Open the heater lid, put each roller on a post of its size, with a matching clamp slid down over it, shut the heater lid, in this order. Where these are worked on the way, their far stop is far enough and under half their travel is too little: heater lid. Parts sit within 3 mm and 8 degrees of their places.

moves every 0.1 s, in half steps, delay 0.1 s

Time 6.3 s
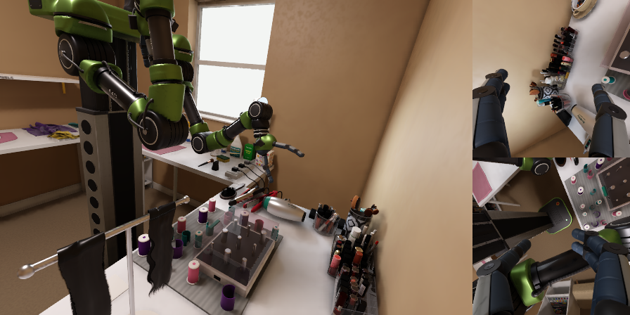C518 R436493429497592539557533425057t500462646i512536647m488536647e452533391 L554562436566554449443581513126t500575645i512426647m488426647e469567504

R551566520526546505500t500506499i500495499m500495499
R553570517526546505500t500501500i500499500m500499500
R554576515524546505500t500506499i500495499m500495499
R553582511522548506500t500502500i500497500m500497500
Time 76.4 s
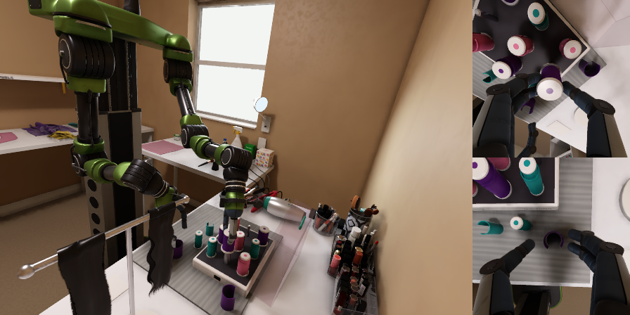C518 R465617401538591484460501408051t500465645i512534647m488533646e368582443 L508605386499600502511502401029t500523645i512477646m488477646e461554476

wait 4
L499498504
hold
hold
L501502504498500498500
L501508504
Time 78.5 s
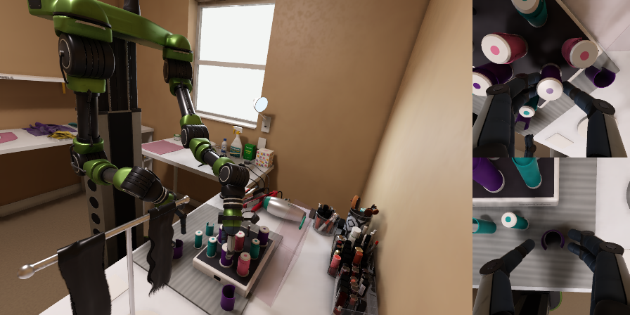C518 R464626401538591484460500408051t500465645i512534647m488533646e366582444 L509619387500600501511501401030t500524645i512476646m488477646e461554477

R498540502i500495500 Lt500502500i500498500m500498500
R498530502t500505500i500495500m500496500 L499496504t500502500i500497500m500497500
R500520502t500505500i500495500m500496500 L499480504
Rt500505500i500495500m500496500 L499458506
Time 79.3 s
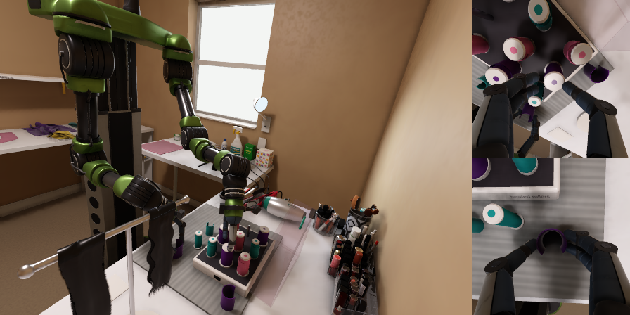C518 R464632401538591484460500408039t500471645i512527647m488528646e366582445 L509609391500600501512501401040t500529645i512472646m488471647e460558481

R509436504t500512497i500492498m500493499 L520454633500492500500
R524408507500502500500m500493498 L520464645500492500500
R552392514498504502500i500491498m500492498 L522474651500490500500t500501500
R579394518 L520480653500490500500
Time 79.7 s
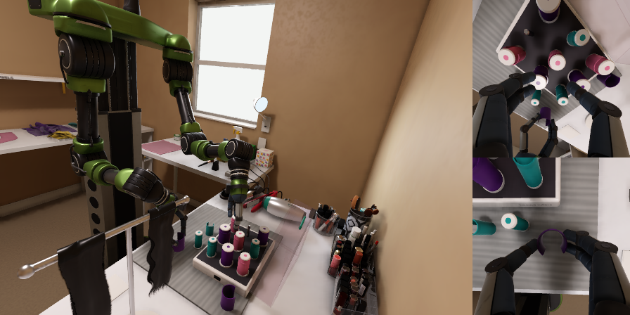C518 R467620401537591483460500409036t500474645i512526647m488527646e368583442 L513603412501600500517500401048t500533645i512468646m488468647e457568495

R607406524498504500500 L522484653500490500500
R624420527498504500500m500492498 L522486653500490502500
R635436531500504500500 L522488653500490502500
R642448531498504500500 L520490653502490502500
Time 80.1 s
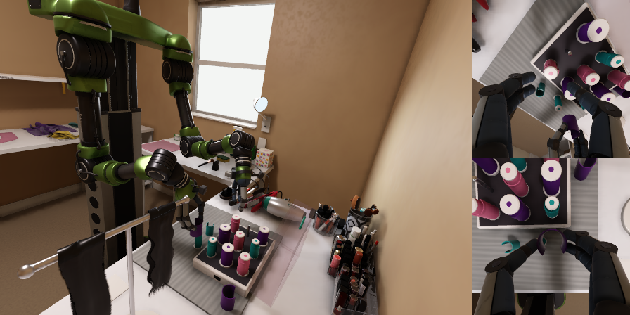C518 R485607405536591481458498409036t500474645i512526647m488527646e383584433 L516601435500600499522499403049t500533645i512468646m488467647e453575508

R646458532498504500500 L520492653502490500500
R648466534498506498500 L520494653502490500500
R648474534 L522494653500490500500
R650480534500504498500 L522494651500492500500
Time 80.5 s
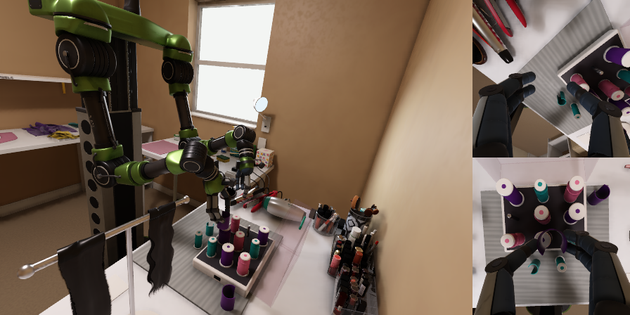C518 R508602409535591479455497411036t500474645i512526647m488527646e403581428 L520600459500600500527499404049t500533645i512468646m488467647e449579519

R650486534500504500500 L521496647500492500500
R646492532498504500500 L519498637502492500500
R631498528 L516498613
R609506524498502498500 L510498586502496502500
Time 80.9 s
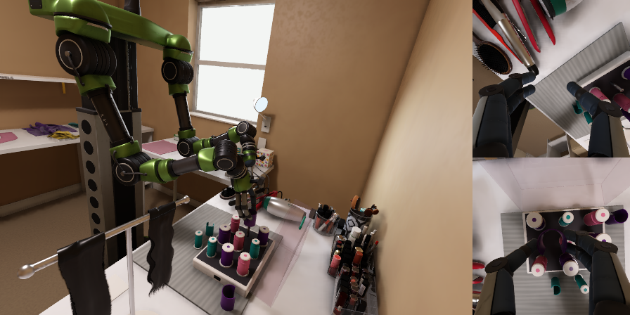C518 R531601414534592478453496412036t500474645i512526647m488527646e422574426 L524600480500600499531499405049t500533645i512468646m488467647e445581527

R575518515500502498500 L505498552
R540528508 L502498528
R517524503
R502516502
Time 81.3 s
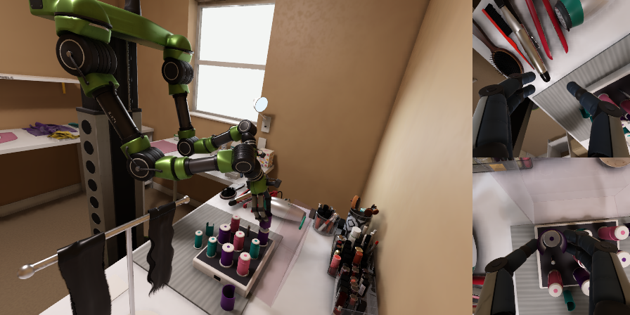C518 R540604416534591478452496412036t500474645i512526647m488527646e429570426 L525599487500600500532500405049t500533645i512468646m488467647e445581528

R500506500
hold
hold
hold
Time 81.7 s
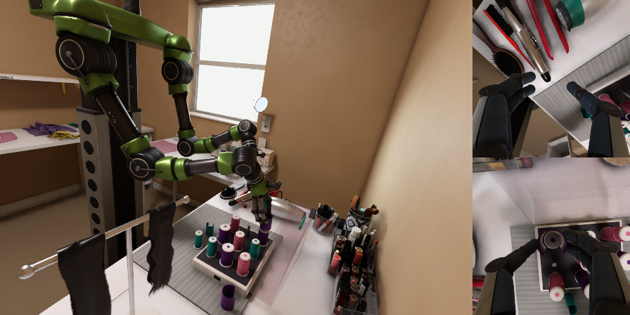C518 R541605416534591478453496412036t500474645i512526647m488527646e429570426 L525599487500600500532500405049t500533645i512468646m488467647e445581528

hold
hold
R496498499 L496500499
L495500497
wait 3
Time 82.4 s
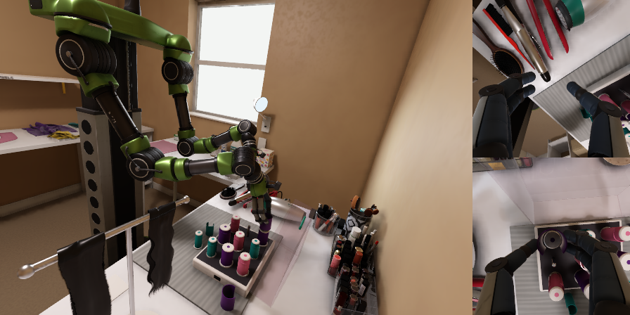C518 R540605416534591478453496412036t500474645i512526647m488527646e429570426 L524600487500600500532500405049t500533645i512468646m488467647e445581528

hold
R498504498500500502500
R498510498503500503500
R498516498
R498520498
R498528500
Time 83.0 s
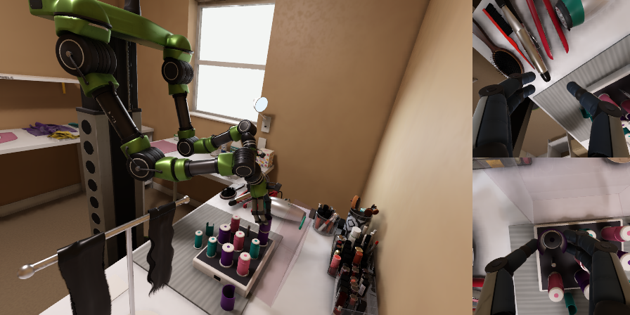C518 R540607416533592479453496412036t500474645i512526647m488527646e429570426 L524600487500600500532500405049t500533645i512468646m488467647e445581528

R498536500
R498552500
R498564500
R496564501
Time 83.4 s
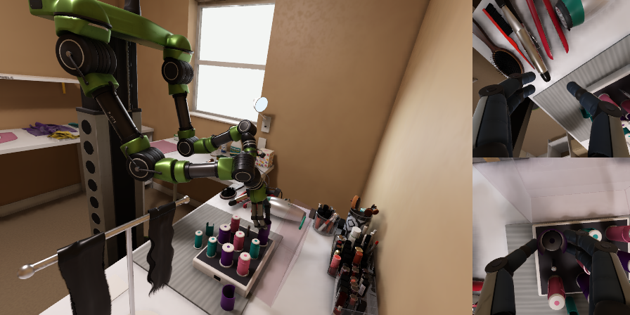C518 R540613416533592479453496412036t500474645i512526647m488527646e429570426 L524600487500600500532500405049t500533645i512468646m488467647e445581528

R496554501
R498536500
R498522500t500507498i500493498m500494498
Rt500502500i500498500m500498500
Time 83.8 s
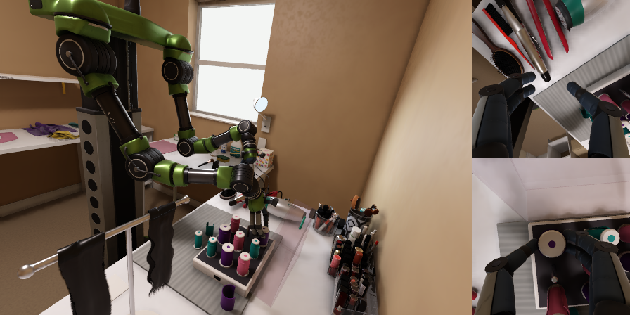C518 R540621416533592479453497412036t500474645i512526647m488527646e428571426 L524600487500600500532500405049t500533645i512468646m488467647e445581528

Rt500499500i500501500m500501500
Rt500498500i500502500m500502500
Rt500497500i500503500m500504500
Rm500503500
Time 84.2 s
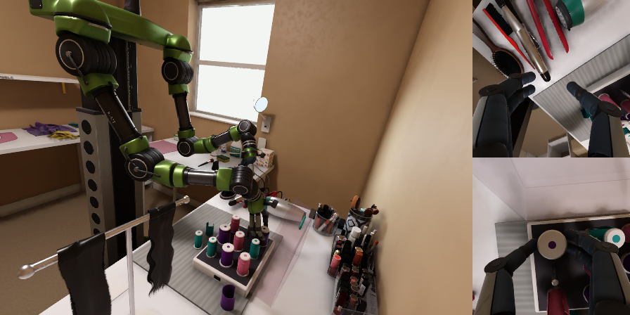C518 R540622416533592479453497412040t500471645i512528647m488528646e428571426 L524600487500600500532500405049t500533645i512468646m488467647e445581528

hold
Rt500498500i500502500
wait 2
R498494500
R498480500
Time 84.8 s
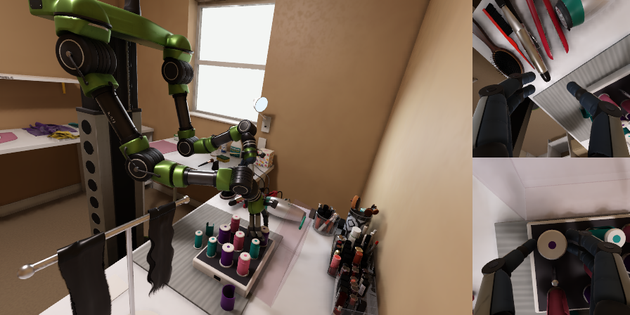C518 R540622416533592479453497412045t500469645i512531647m488531646e428571426 L524600487500600500532500405049t500533645i512468646m488467647e445581528

R498462498
R498444498
R494436499
R479440498502502502500
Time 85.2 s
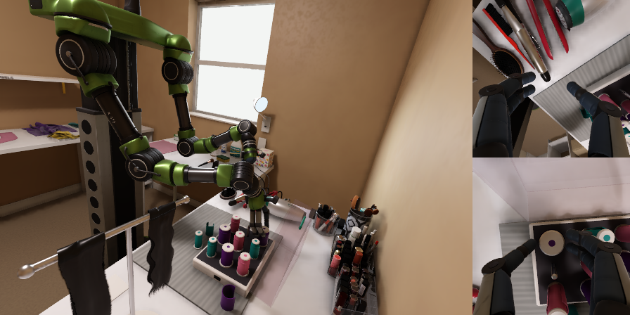C518 R540615416533592479453497412045t500469645i512531647m488531646e428571426 L524600487500600500532500405049t500533645i512468646m488467647e445581528

R456452497503504505500t500503501i500496500m500496501
R425468495508506510500t500504501i500495500
R398478493512508516500t500504500i500495500m500495500
R378488491514510519500i500498499m500498499
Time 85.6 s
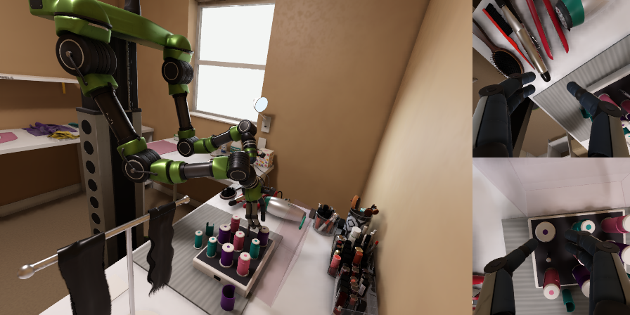C518 R531609415528594481451498413038t500472646i512527647m488527647e423573426 L524600487500600500532500405049t500533645i512468646m488467647e445581528

R367494489517512521500t500506499i500495499m500495499
R363502490517512523500t500503500i500498500m500498500
R363508488518514525500t500506498i500496499m500495499
R363514490518514525500t500499500i500501500m500500501
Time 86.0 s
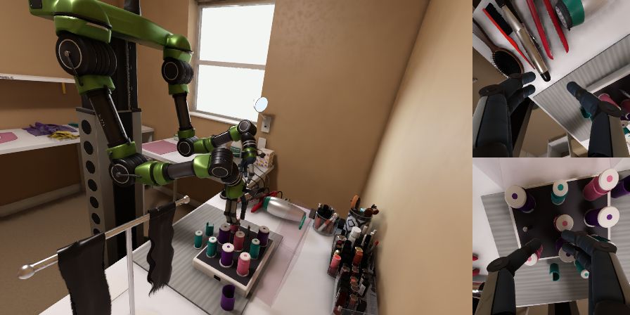C518 R511609414517598488445499416031t500476645i512524646m488524646e411578426 L524600487500600500532500405049t500533645i512468646m488467647e445581528

R365522490517512523500m500501500
R372530492517512521500t500497501i500502501
R384536492514510519500i500501501m500501500
R409538495512508516500
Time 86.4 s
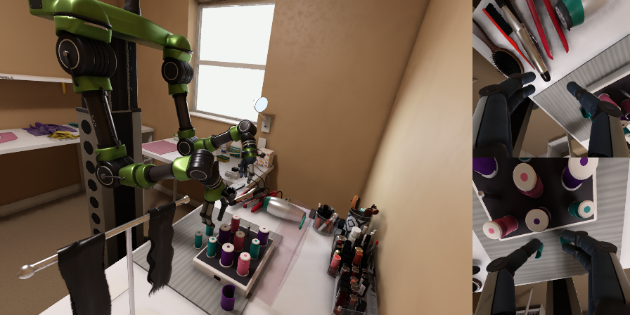C518 R491613413505600497440500420033t500475645i512525646m488524646e399582428 L524600487500600500532500405049t500533645i512468646m488467647e445581528

R436534495506506511500
R463526498
R482514500503502503500
R492506500
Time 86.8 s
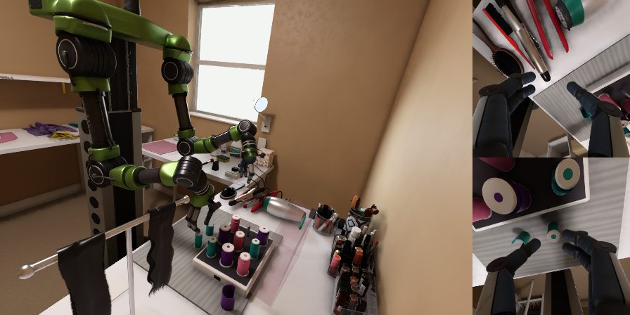C518 R483618412500600500438500422033t500475645i512525647m488525646e393583429 L524600487500600500532500405049t500533645i512468646m488467647e445581528

hold
hold
hold
R496516501
R494532501
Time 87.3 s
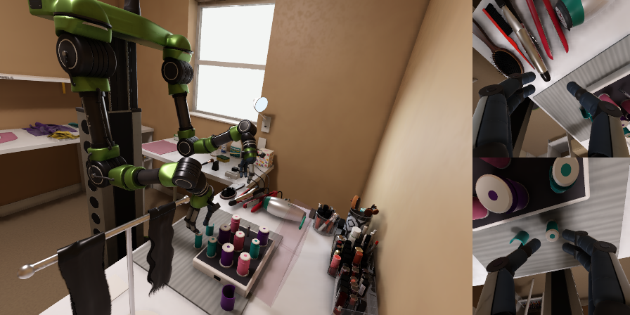C518 R482618412500600500438500422033t500475645i512525647m488525646e393583429 L524600487500600500532500405049t500533645i512468646m488467647e445581528

R492546502
R494548501498500500500t500504500i500495500m500496500
R496542501m500495500
R498534502t500504500i500495500
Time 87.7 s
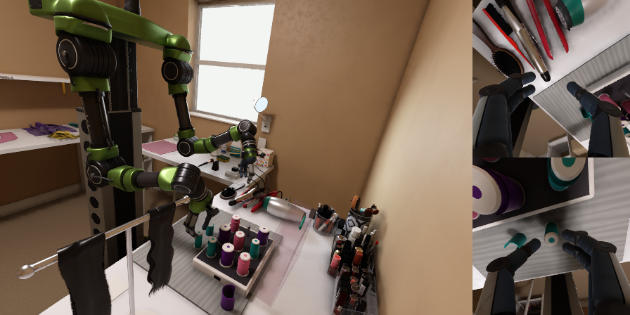C518 R481625412500600500438500422030t500476645i512523647m488523647e391583430 L524600487500600500532500405049t500533645i512468646m488467647e445581528

R498522502t500504500i500495500m500495500
Rt500504500i500495500m500495500
Rt500504500i500495500m500495500
R498498500t500499500i500499500m500495500
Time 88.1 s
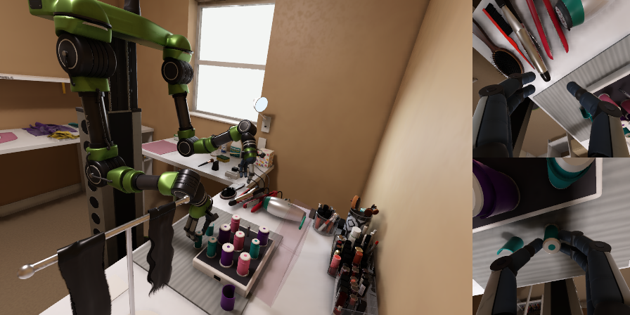C518 R481629412500600499438499422020t500480645i512518647m488517647e391583430 L524600487500600500532500405049t500533645i512468646m488467647e445581528

R498488500t500499500m500498500
R500470500t500504499i500496499m500498499
R504438501t500510497i500493497m500496498
R513408501t500508498i500494498m500498499
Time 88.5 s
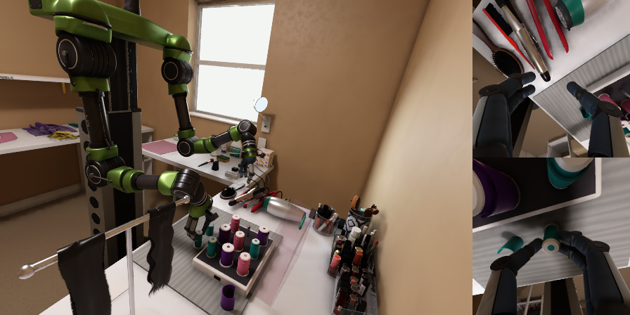C518 R481626412500600499438499422019t500480645i512517647m488516647e391583430 L524600486500600500532500405049t500533645i512468646m488467647e445581528

R530388508t500507498i500494498m500496499
R550380512t500507498i500493498
R576388519m500495498
R597400524498500502500
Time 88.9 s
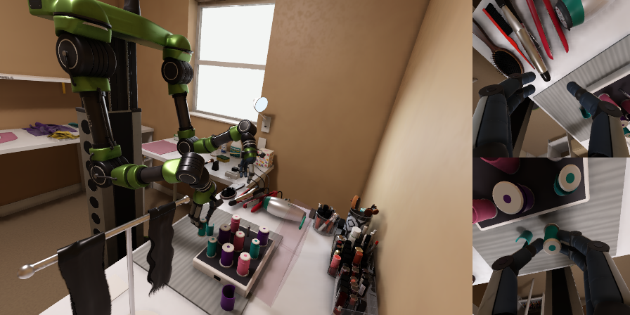C518 R487610413500600499438499422017t500482645i512517647m488516647e401581427 L524600487500600500532500405049t500533645i512468646m488467647e445581528

R616422529
R629440530t500507497i500492497m500495498
R636462533t500508497
R638482532
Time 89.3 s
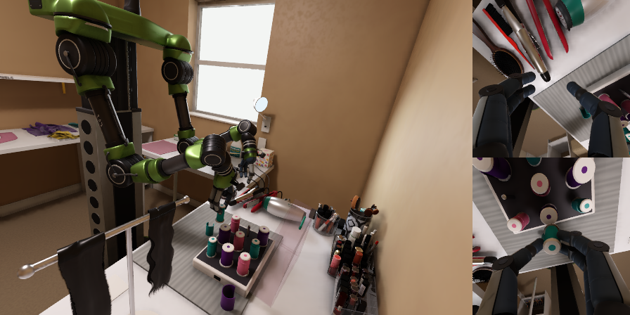C518 R505598417498600499438498422017t500482645i512517647m488515646e420575424 L524600486500600500532500405049t500533645i512468646m488467647e445581528

R627506532t500509497i500491497m500494498
R610528528m500493498
R576542519
R541546510500500498500
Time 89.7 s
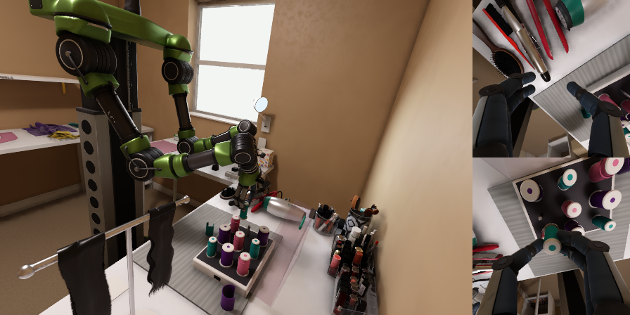C518 R524599422498600499438498422017t500482645i512517647m488515646e434567424 L524600487500600500532500405049t500533645i512468646m488467647e445581528

R515536503
R502522500
R500510500
hold
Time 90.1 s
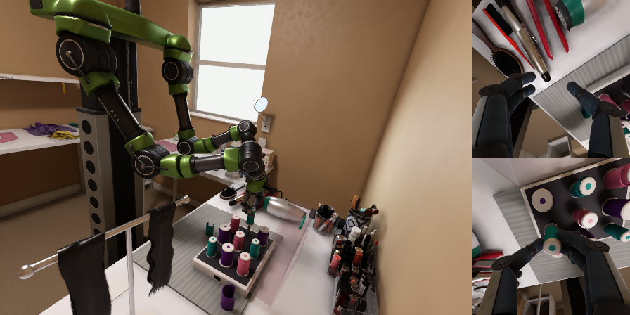C518 R528605423498600499438498422017t500482645i512517647m488515646e434567424 L524600487500600500532500405049t500533645i512468646m488467647e445581528

hold
hold
hold
R496504501498500498500
R496510501
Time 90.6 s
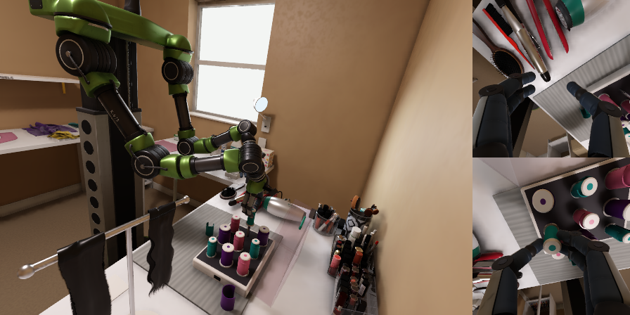C518 R528605423499600498438498422017t500482645i512517647m488515646e434567424 L524600487500600500532500405049t500533645i512468646m488467647e445581528

R496516501
R496522501500500498500
R496530501
R498538500
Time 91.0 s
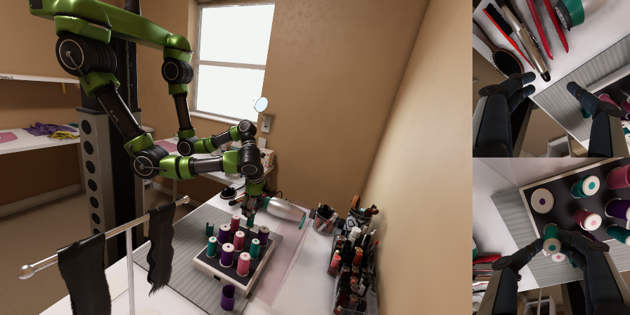C518 R528609423500600498438498422017t500482645i512517647m488515646e433568425 L524600487500600500532500405049t500533645i512468646m488467647e445581528

R498546500
R498552500
R498548500
R498540500
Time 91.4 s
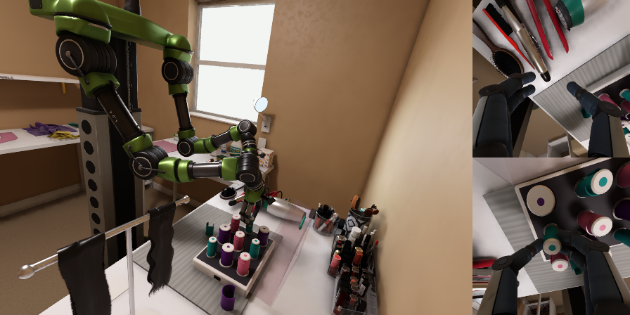C518 R528616423500600498438498422017t500482645i512517647m488515646e432568425 L524600487500600500532500405049t500533645i512468646m488467647e445581528

R498526500
R498516500t500507498i500493498m500495499
Rt500502499i500498499m500498499
Rt500499500i500501500m500501500
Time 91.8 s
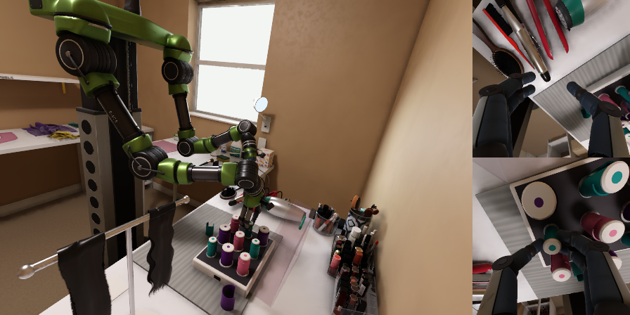C518 R528620423500600498438498422017t500482645i512517647m488515646e432568425 L524600487500600500532500405049t500533645i512468646m488467647e445581528

Rt500498500i500502500m500502500
Rt500497500i500503500m500503500
Rt500497500m500503500
Ri500502500
Rt500499500i500502500m500503500
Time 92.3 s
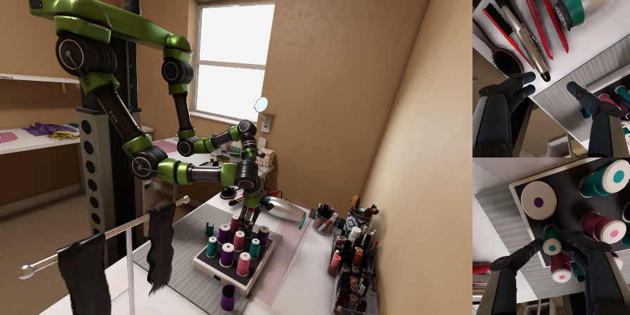C518 R528620423500600498438498422025t500478645i512521647m488519646e432568425 L524600487500600500532500405049t500533645i512468646m488467647e445581528

hold
Rm500502500
R498494498
R498478498
R496460501
R486448503500504500500
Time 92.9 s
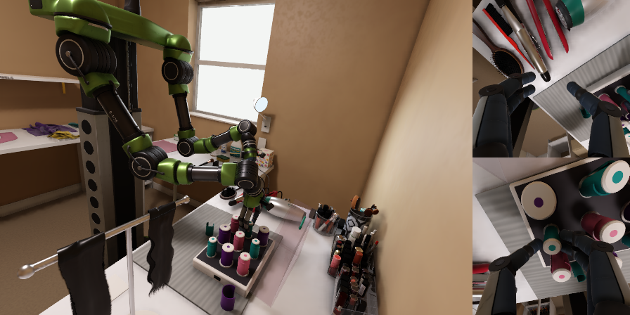C518 R528619423500600498438498422026t500478645i512522647m488521647e432568425 L524600487500600500532500405049t500533645i512468646m488467647e445581528

R469446507500508500500t500495501i500504500m500505500
R433458514500520500500t500493501i500506500m500507500
R398472522502530500500t500494500
R371488527502540500500
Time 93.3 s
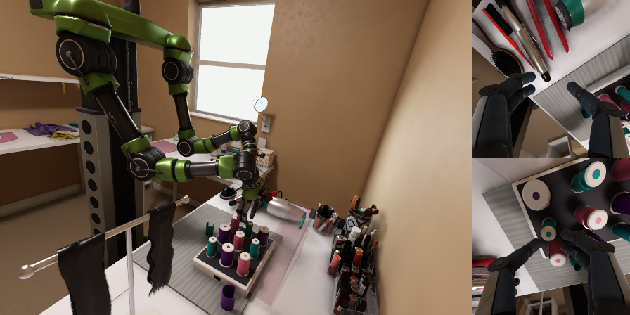C518 R523611424500600498433498426035t500473646i512525647m488526647e425573427 L525600487500600500532500405049t500533645i512468646m488467647e445581528

R357502530502546500500
R359520530502546500500
R369532528502544502500
R396540522502534502500
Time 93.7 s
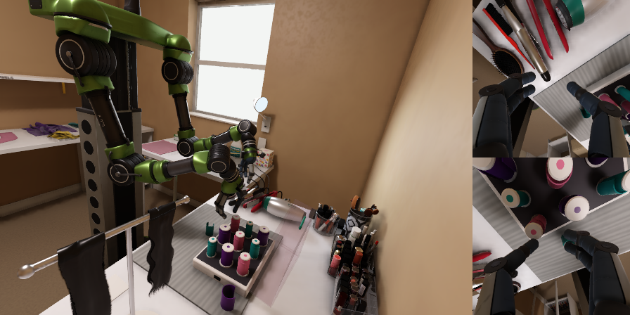C518 R502612428500600499418500443039t500471645i512528647m488528647e402581431 L524600487500600500532500405049t500533645i512468646m488467647e445581528

R426538516502524500500
R457530509500514500500
hold
R490508502
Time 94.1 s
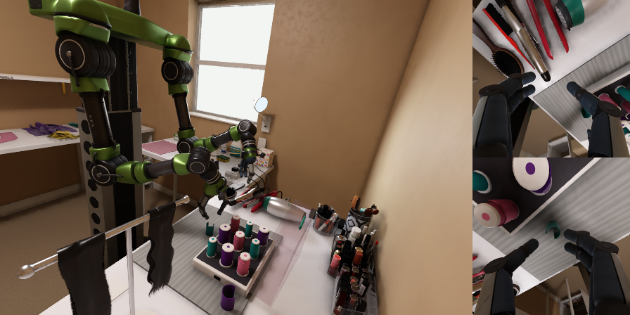C518 R490618431500600500411500454039t500471645i512528647m488528647e391583433 L524600487500600500532500405049t500533645i512468646m488467647e445581528

R496502501
hold
hold
R498514502
R498528502
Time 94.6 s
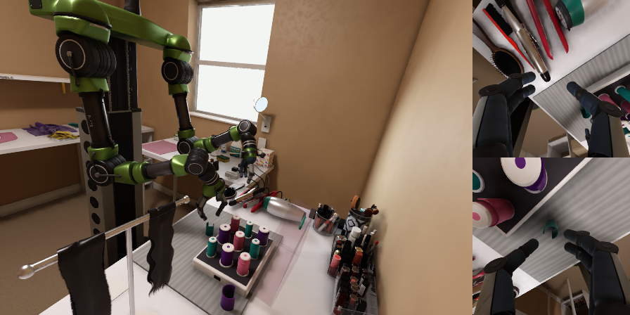C518 R490618431500600499411499455039t500471645i512528647m488528647e391583433 L524600487500600500532500405049t500533645i512468646m488467647e445581528

R499544504
R499552504502500500500
R498552502
R496546501t500504500i500495500m500496500
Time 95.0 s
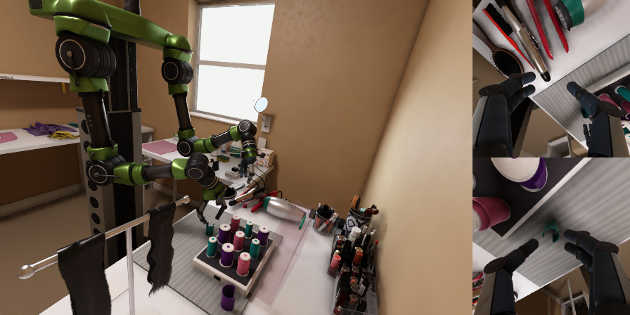C518 R490625432500600500411499455039t500471645i512528647m488528647e389583433 L524600487500600500532500405049t500533645i512468646m488467647e445581528

R498538500i500494500m500495500
R498530500t500504500m500495500
Rt500504500i500494500m500495500
Rt500504500i500494500m500495500
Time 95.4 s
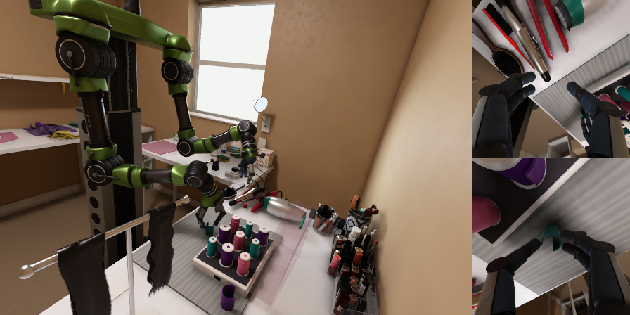C518 R490631432500600500411500455031t500475645i512522647m488524647e389583433 L524600487500600500532500405049t500533645i512468646m488467647e445581528

Rt500504500i500494500m500495500
Rt500499500i500499499m500495500
R498490500i500500499m500495500
R498474500t500502500i500497499m500499500
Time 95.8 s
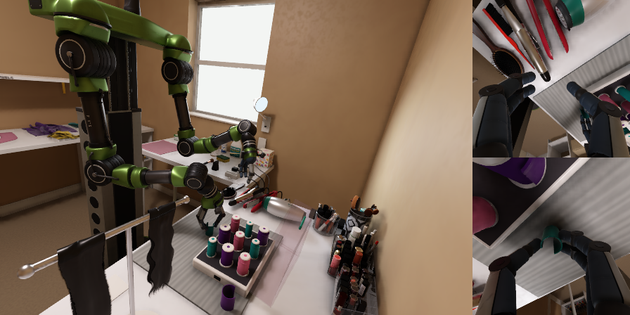C518 R490632432500600500411500455026t500476646i512520647m488519647e388583433 L524600487500600500532500405049t500533645i512468646m488467647e445581528

R502446500500498500500t500508498i500494499m500498499
R508420498500494500500t500509498i500493499m500498499
R522398495498490500500i500493498m500496498
R539388492498486500500t500507498i500492498m500495498
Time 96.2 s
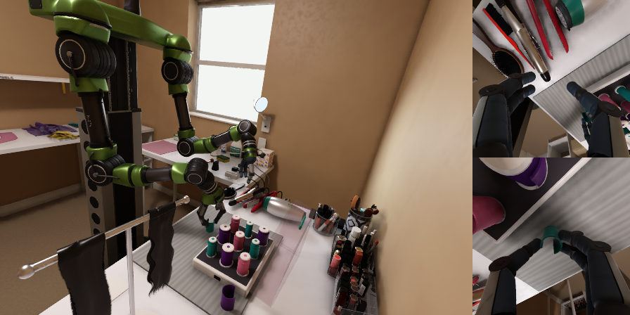C518 R490624432500600500411500454024t500478645i512519647m488519647e391583433 L524600487500600500532500405049t500533645i512468646m488467647e445581528

R562392485498482502500i500492497
R582402481498480502500
R601418475500478502500
R613434474500478502500
